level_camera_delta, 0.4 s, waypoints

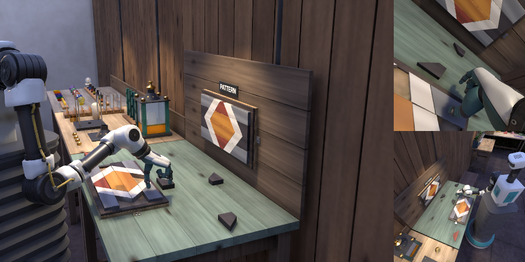R -140 563 1319, 1 100 2, 92 -2 40, 43, tips 15 6 124, 15 86 125, 7 43 72, -10 41 62, -22 40 56. Base. Camera 622, 0 27 96, 100 1 0

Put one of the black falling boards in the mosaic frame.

R631499590500499499499t500501500i500500500m500501502r500500503l501500503
